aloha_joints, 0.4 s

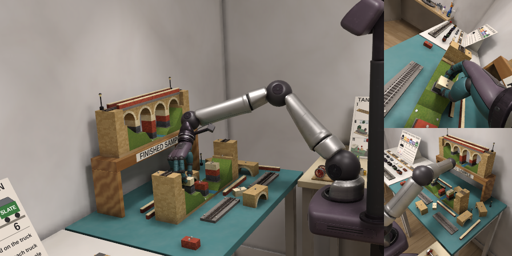R joints 19 47 42 68 18 70 -78, 577 184 109, -17 15 -97, 5 99 14, 24, tips 16 27 124, 24 65 125, 6 65 125, -10 43 56, -22 42 51. Torso joints 530. Camera -161 1477 643, 46 -86 -23, -88 -46 -6
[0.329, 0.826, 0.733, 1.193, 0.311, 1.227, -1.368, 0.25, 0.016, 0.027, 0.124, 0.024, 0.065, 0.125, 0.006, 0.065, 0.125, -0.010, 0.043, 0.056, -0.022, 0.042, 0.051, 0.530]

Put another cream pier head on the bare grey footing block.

[0.329, 0.833, 0.733, 1.201, 0.310, 1.217, -1.374, 0.10, 0.016, 0.028, 0.124, 0.024, 0.064, 0.125, 0.006, 0.064, 0.125, -0.010, 0.043, 0.055, -0.022, 0.042, 0.051, 0.530]
